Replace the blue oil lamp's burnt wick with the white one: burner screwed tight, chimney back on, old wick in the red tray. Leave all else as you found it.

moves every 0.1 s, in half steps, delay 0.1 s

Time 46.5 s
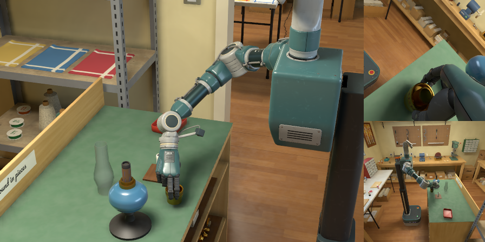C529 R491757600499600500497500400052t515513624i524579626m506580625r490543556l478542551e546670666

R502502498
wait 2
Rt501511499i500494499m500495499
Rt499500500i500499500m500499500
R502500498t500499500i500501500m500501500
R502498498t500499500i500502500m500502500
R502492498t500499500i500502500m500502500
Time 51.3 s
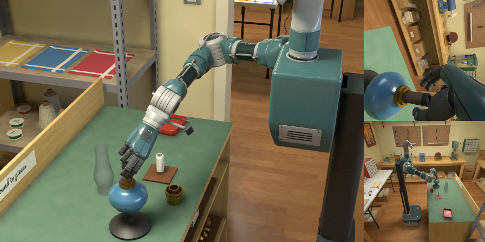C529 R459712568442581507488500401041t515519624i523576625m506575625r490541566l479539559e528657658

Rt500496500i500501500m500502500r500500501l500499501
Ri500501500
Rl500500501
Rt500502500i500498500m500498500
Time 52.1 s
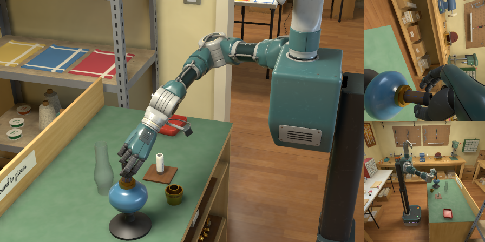C529 R458713568442581507488500401033t515523624i523571625m506571625r490540566l479539560e528657657

Ri500496500
Rt500503500i500496500m500496500
Rt500503500i500496500m500496500
Ri500496500
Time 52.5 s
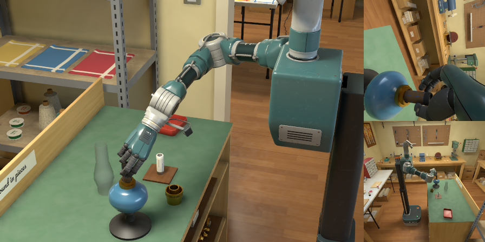C529 R458713568442581507488500401026t516526624i523566625m506567625r490540566l479539560e528657657

Rt499503500i500496500m500496500
Rt499498500i500498500
Ri500501500m500496500
Rt500504500i500499500m501500500
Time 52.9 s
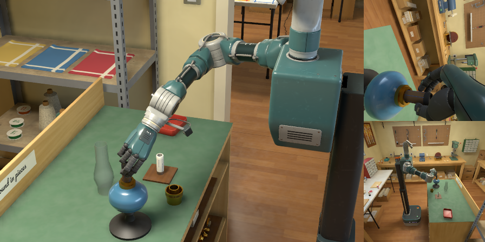C529 R458713568442581507488500401023t515525624i524563625m506563625r490540566l479539560e528657657

Rt501510498i500496499m500500499r500500498l500500498
R502498496t501508499i500497500m500501500r500500497l501500497
R502494496t501505499i500497499m500498499
R502488496r500500497l501500497
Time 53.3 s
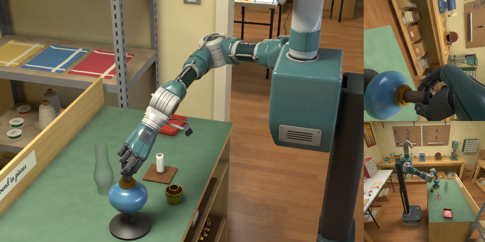C529 R458713568442581507488500401021t515527624i524563626m506564625r490540564l479539558e528657657

R502474496t500505499
R502460498r500501498l500501498
R502446498r500501498
R502438498
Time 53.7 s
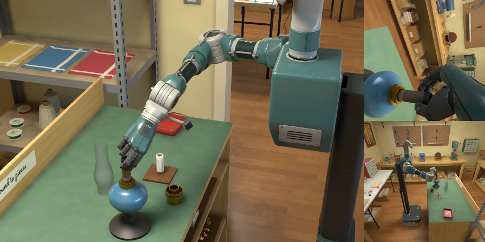C529 R458706568442581507488500401021t515527624i524563625m506563625r490541561l479540555e528654658

R502438504t501506499l500501499
R503446514500504500500
R507464538500512500500r500501499
R513482563500518500500i499496499m500497499
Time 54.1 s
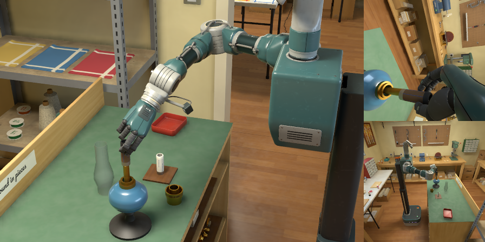C529 R459694570442581508486500401020t516528624i524563625m506563625r490541560l479541554e529647660

R517496585502524500500e560494549
R518504595502526500500l500500499e568494551
R518508597500528500500r499500499
R518510597500528500500t500507498
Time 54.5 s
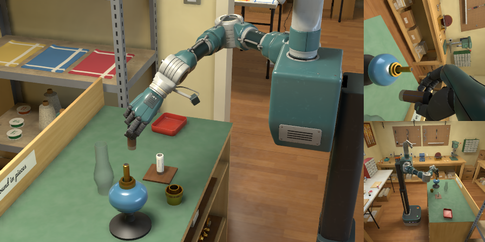C529 R463693590444581518469500405020t516527624i524563625m506563625r490542559l478541553e541645669

R518510599502528500500
R518514599502528500500i499496499r500501499
R516520597500528500500
R516528593500528500500
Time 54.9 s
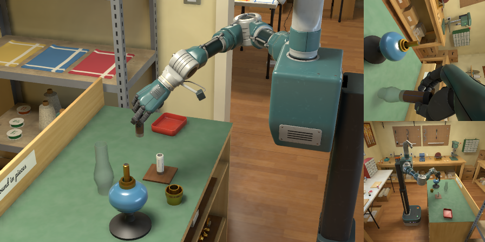C529 R467696613450581529449500414020t516528624i524563625m506563625r490542558l478541553e557647677

R516534593500528500500
R518540591502528500500e557504513
R518540591502528500500e551500510
R516540591500528500500
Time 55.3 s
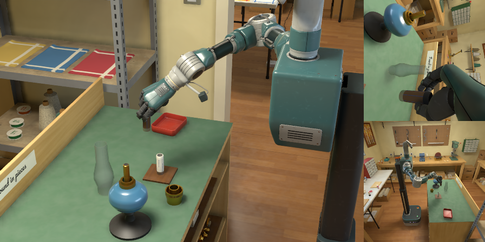C529 R471704634457581539433500426020t516528624i524563625m506563625r490543558l478541553e570649681

R516540593500528500500
R516540593502528500500
R516538593502528500500
R516538591500526500500
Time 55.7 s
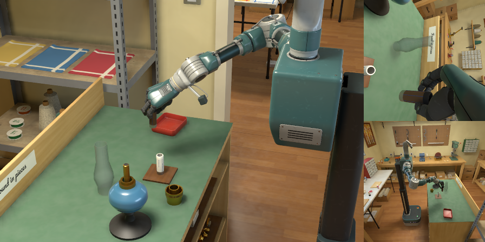C529 R474713656466581547419500442020t516528624i524563625m506563625r490543558l478541553e579650682

R516540593500526500500
R516540593502528500500
R516540593502528502500
R516538593500528502500
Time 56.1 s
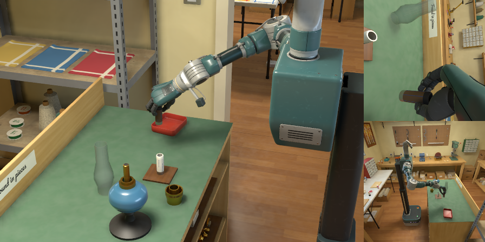C529 R478722677477581553408500460020t516528624i524563625m506563625r490543558l478541553e584651682

R516538593500528500500
R516538593502528500500e490508499
R516540593502528500500
R514538593500528500500
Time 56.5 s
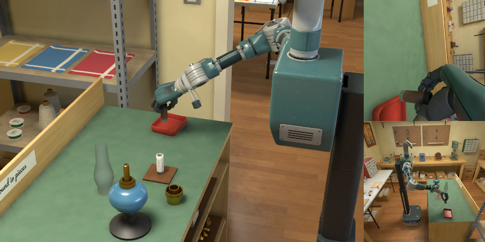C529 R482731698488581557402500480020t516528624i524563625m506563625r490543558l478541553e585653681

R515538589500526500500
R513532583502524502500
R511524561502518500500
R507514538502512500500
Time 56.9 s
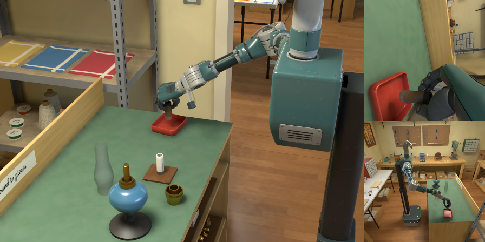C529 R485739718499582558400500499020t516528624i524563625m506563625r490543558l478541553e581657681

R505506516
hold
hold
hold
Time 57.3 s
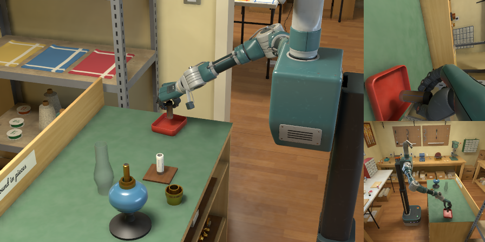C529 R486741721501581558400500502020t516528624i524563625m506563625r490543558l478541553e580659680

hold
hold
hold
R500496498
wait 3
R504502498496500500500
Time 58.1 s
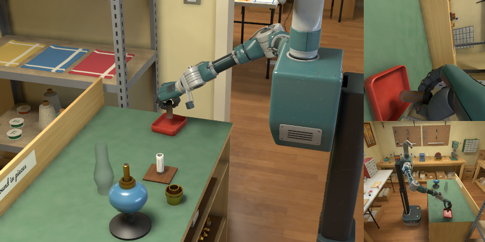C529 R486741722501581558400500502020t516528624i524563625m506563625r490543558l478541553e579658680

R504506500492500501500
R502516500492500501500
R502526498492500501500
R504534496
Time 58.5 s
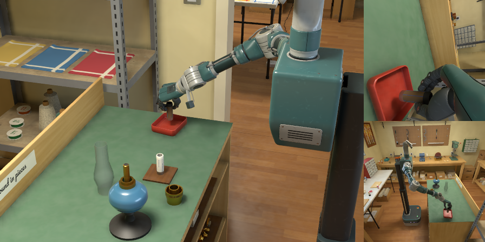C529 R486744722501584554400500502020t516528624i524563625m506563625r490543558l478541553e579659680

R504534498
R502530498
R502524496
R502514496
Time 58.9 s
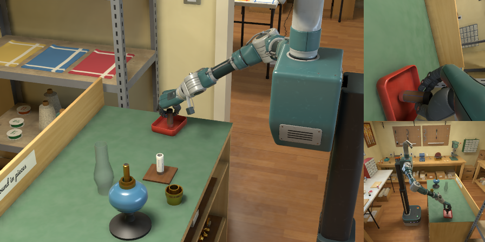C529 R486751722501585553400500502020t516528624i524563625m506563625r490543558l478541553e576662679

R502506496
R502504496
hold
hold
Rt501505499i500498499
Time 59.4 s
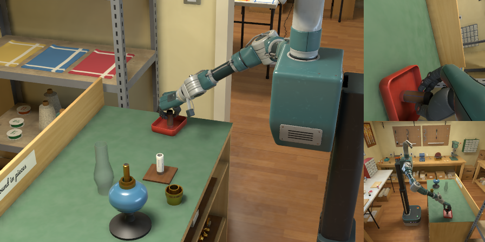C529 R486752722501585553400499502020t515528624i523562625m506563625r490543558l478541553e576664678

R502500496t500502500i500499500m500499500
Rt500499500i500501500m500501500
R501498494t500499500i500502500m500502500
R503492492t500498500i500502500m500502500
R503482488t500498500i500503500m500503500
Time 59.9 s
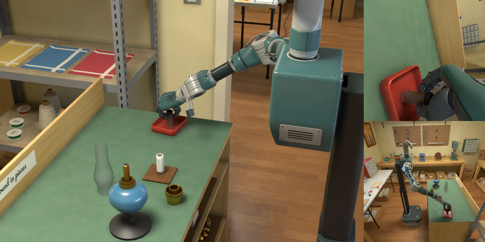C529 R486752721501585553400500502023t515526624i524564625m506565625r490543558l478541553e576664678

R502464478t500495500i500507500m500506500r500499501l500500501e509476507
R501452464t501493500i500510500m500509500r500500502
R502450450500496500500r500497504l500500502
R503458434500492500500m500505500r500498504l501498503
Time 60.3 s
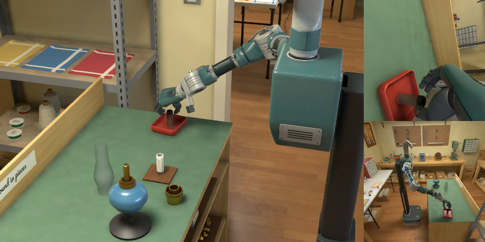C529 R486745716501585553400499502037t515520624i524572625m507572625r490542559l478541554e579660680

R503468417500486500500t500499500r500498504l501498503
R504476403500480500500r500500502l501499504
R504480397502478500500r500500502l500500503
R503482393502478500500r500500502
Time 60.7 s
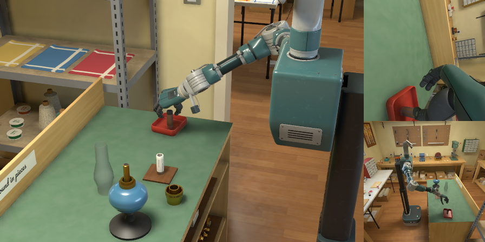C529 R486738698494585553401499490042t515518624i524575625m507575625r490540564l479539558e584656681

R505482393500478500500r500500502l500500501
R503482393500478500500
R503482395502478500500e494498500
R503484393502478500500
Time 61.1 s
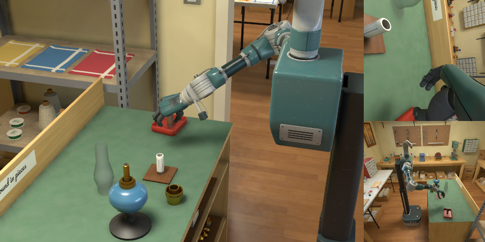C529 R486734675485584552404500474042t515518624i524575625m507575625r490540566l478539559e586656681

R503484395500480500500
R505490395500480500500
R503498395500478500500
R503506395500478500500
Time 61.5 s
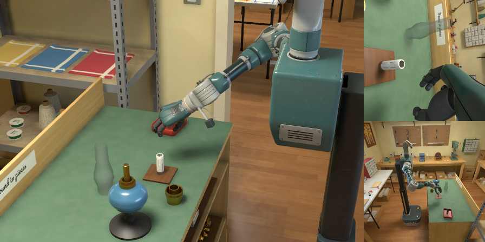C529 R486732652477583550409500459042t515518624i524575625m507575625r490540566l478539559e583658680

R504512397500478500500e463524491
R504514405502480500500
R502510430502486502500
R502506454500490500500
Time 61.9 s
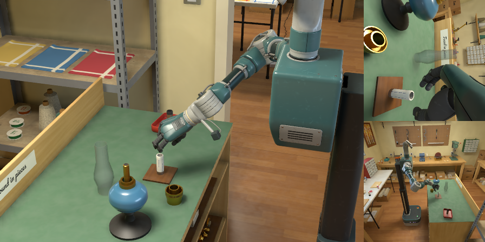C529 R486735632470583547416500445042t515518624i524575625m507575625r490540566l478539559e575664678

R502502478
hold
hold
hold
hold
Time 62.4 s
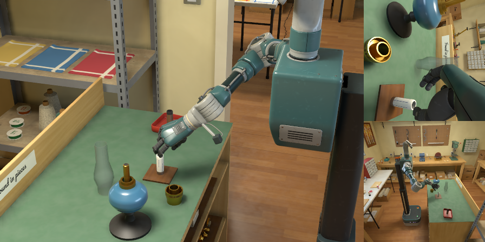C529 R486735628468583546418500443042t515518624i524575625m507575625r490540566l478539559e572666677

R498506500
R495514506
R491526515
R488536521
R484542523
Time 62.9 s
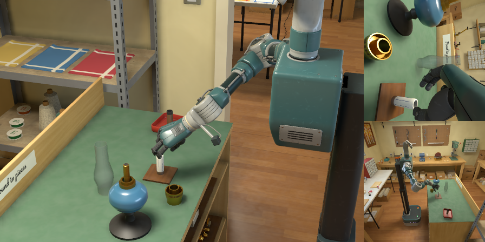C529 R484738630468583546418500443042t515518624i524575625m507575625r490540566l478539559e572667677

R484544521
R486538519
R489532515
R493520509
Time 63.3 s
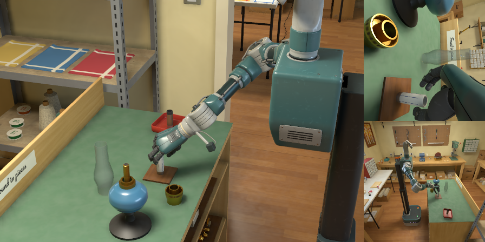C529 R481748635469583546418500443042t515518624i524575625m507575625r490540566l478539559e571670676

R496512504
hold
hold
hold
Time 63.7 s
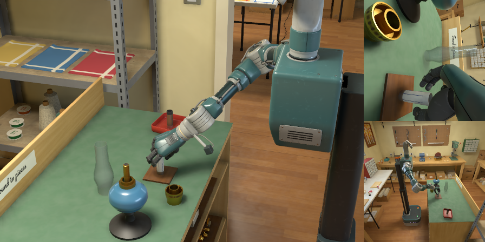C529 R480751637468583546418500443042t515518624i524575625m507575625r490540566l478539559e571672675

Rt500505500i500495500m500496500
hold
Ri500495500m500496500
Rt500504500i500495500m500496500
Ri500496500m500496500
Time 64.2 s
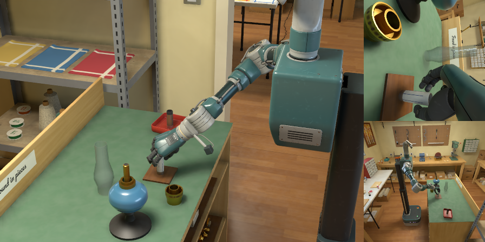C529 R480751637468583546418500443033t515523624i524570625m507572625r490540566l478539559e571671675

Rt500503500i500495500m500496500
Rt500504500i500495500m500496500
Ri500495500m500496500
Rt500504500i500495500m500496500
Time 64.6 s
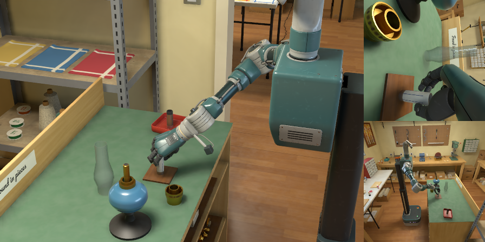C529 R480751637468583546418500443024t515526624i524564625m506567625r490540566l478539559e571671675

Rt500499500i499500500m500496500
Rt500501500i500499500m500501500
Rt500506498i500497499m500499499r500501499l500500499
Rt500510498i500496499r500500497l501500497
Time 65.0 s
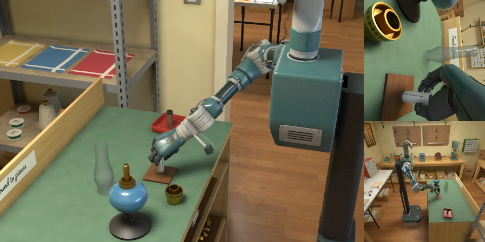C529 R480751637468583546418500443022t515526625i523562626m507564625r490540566l478539559e571671675

Rt500508498m500497499
R502496498t501507499i499495499r500500497
R502492498m499496499r500500497l500500498
R502480496l500500498e500484506
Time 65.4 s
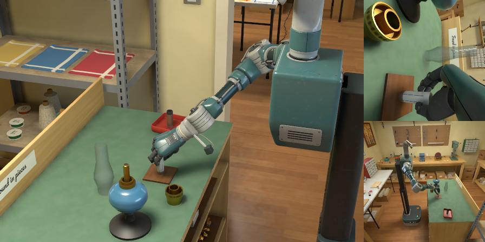C529 R480751637468583546418500443020t515528624i524562626m507565625r490540563l479539557e571671675

R500464494r500500497l500501498e501478508
R497450484500494502500e499474508
R493440468500488500500m500498499r500501498l500501498
R488432451500482500500
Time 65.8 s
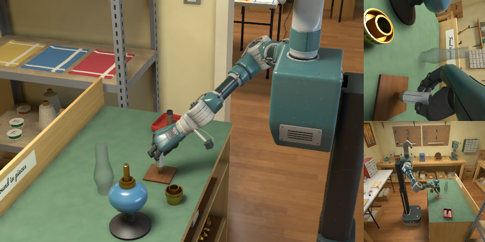C529 R479744636467583545419500441020t515528625i524561626m506564625r490540560l479540554e571667677

R482428433500478500500
R482426423500474500500r500501499l500501499
R479426421502472500500
R479428421502472500500
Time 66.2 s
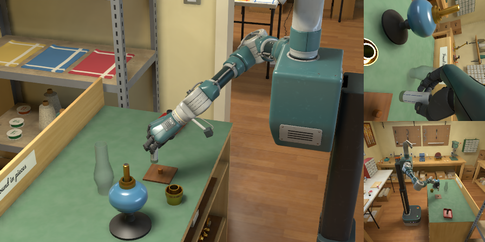C529 R475729623460583539429500429020t515528625i524561626m506564625r490541558l478541553e565662677

R481428421500472498500e449458492
R482426423500472498500
R479426421500470500500
R479428421500470500500
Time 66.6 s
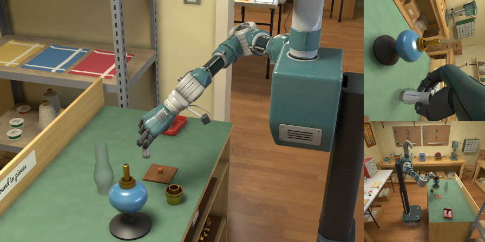C529 R470713606453583531446501416020t515528624i524561626m506564625r490541558l478541552e553654675

R480426423500472500500
R479428421500472500500
R479432421500472500500e445448468
R479444419500474500500
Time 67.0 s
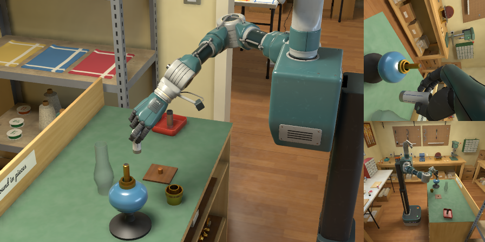C529 R465697589448583520466501406020t515528625i524561626m506564625r490541558l478541552e541644670

R479464417498474500500
R482482427498478500500
R486496447500484500500
R493502466500490500500
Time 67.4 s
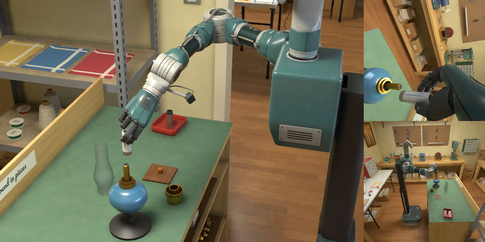C529 R460689572445583509484500401020t515528624i524561626m506564625r490541558l478541552e529638661

hold
hold
R502500498
hold
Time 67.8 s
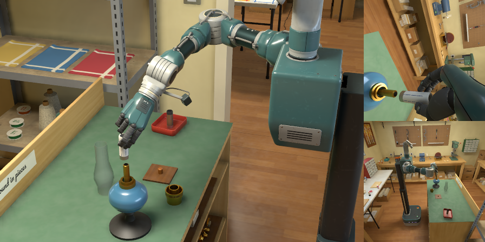C529 R459689568445583507488500401020t515528624i524561626m506564625r490541558l478541552e527638658

R502502496
R502504498498500498500
R504510498496500494500
R504518498496500494500
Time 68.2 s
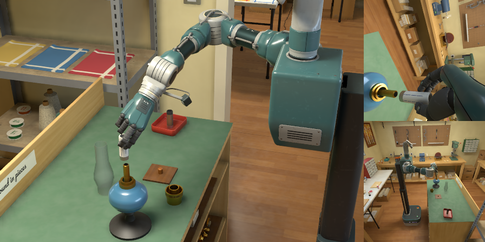C529 R459689568445583506488500401020t515528624i524561626m506564625r490541558l478541552e527638659

R504522498498500496500
R504522498e500508502
R502526498e500508498
R502530496
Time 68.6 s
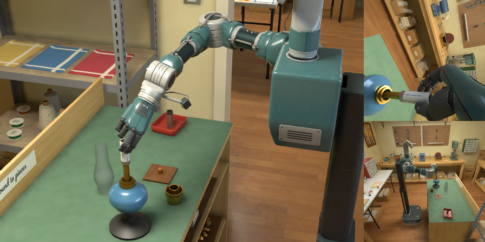C529 R459694568448585504488498401020t515528624i524561626m506564625r490541558l478541552e527640659

R502536496
R502544496
R504546496
R504546496
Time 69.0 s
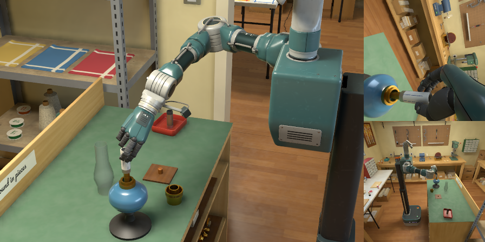C529 R459702568448585504488498401020t515528625i524561626m506564625r490541558l478541552e526645658

R502540498
R502532498
R502522498
R502514498
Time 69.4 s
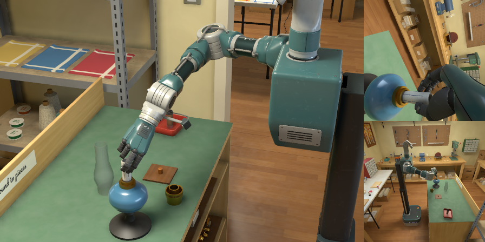C529 R459711568448585504488498401020t515528624i524561626m506564625r490541558l478541552e527651657

hold
hold
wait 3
R504502498
hold
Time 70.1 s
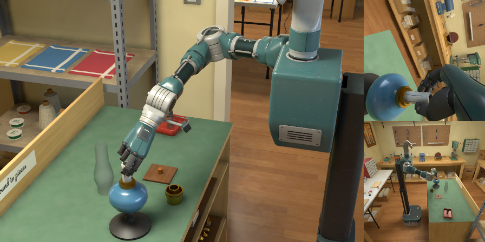C529 R459713568448585504488498401020t515528624i524561626m506564625r490541558l478541552e527652657

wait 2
R502500498t501504499i499498499m500499500
Rt501500500i500499500m500499500
R504498498t500499500i500501500m500501500
R504496498t500498500i500502500m500502500
R506492496t500498500i500503500m500503500
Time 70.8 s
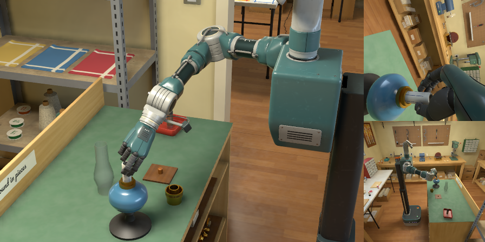C529 R459713568448585504488498401022t515527625i524562626m506565625r490541558l478541552e527652657

R510484495t500497500i500503500m500503500
R520470496t500492500i500511500m500508500r500500502l500499502
R528456498t500488500i500515500m500513500r500499504
R537454505500500496500t500484500i500518499m500517500l501498503
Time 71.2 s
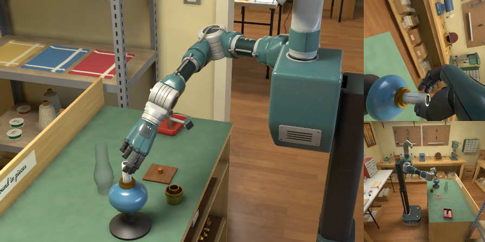C529 R461709568448585504488498401030t515523625i524567626m506569625r490541558l478541553e528650659

R540460517499498490500t500483500i500517499m500518500l501498503e522456524
R541486533501496484500t500489500m500510500r500500502l501499503
R540514545500496478500r500500502l500499503
R540544551500496474500r500500502l500500502
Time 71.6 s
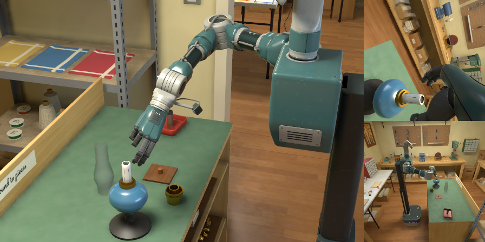C529 R470702572453588503489498401070t514504625i524589625m506590625r490540562l479539556e533643664

R536564551500496474500r500500502l500500502
R536574549500494472500r500500502
R538574547500494472500r500500502
R538574549500496474500
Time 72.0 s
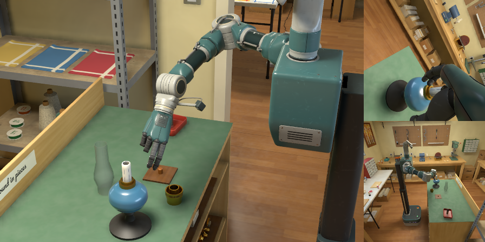C529 R478715584471596501493499400072t514503625i524590625m506590625r490540565l479539559e540647669

R538574549500496474500
R536570547500496474500
R532564544500496476500e510528499
R523548530501496482500
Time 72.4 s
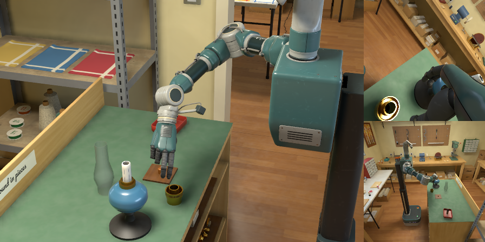C529 R487731595490600500496499400072t514503625i524590625m506590625r490540566l479539559e545655671

R515530517501498488500
R509514507
R504502502
hold
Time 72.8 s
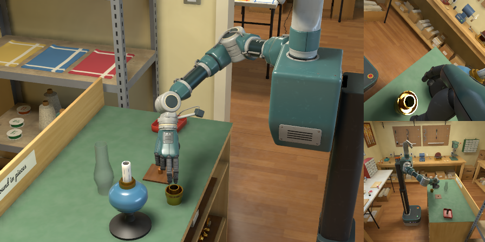C529 R491739600500600499497499400072t514503625i524590625m506590625r490540566l479539559e546658670

hold
R502506496
R502516496
R502532496
